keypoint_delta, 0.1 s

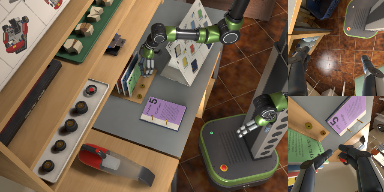R -97 1310 994, -19 77 -62, 58 -42 -70, 14, tips 0 -16 146, 12 15 146, -12 15 147. L 412 1366 668, -27 96 -6, 94 28 22, 126, tips 0 75 145, 12 -74 147, -12 -74 147. Base. Camera 1485, -6 84 55, 100 8 0

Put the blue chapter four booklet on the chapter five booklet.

R478480540508504503514516517t500500500i500500500m500500500 B500500500
